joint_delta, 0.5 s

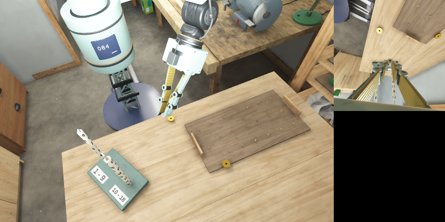R joints -32 48 126 -79 40 0, 652 137 186, 30 -55 -78, 93 35 12, 19. Torso joints 240. Camera 1100 46 805, -57 12 -81, 36 93 -12

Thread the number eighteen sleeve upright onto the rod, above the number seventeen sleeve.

R620433459800381402481
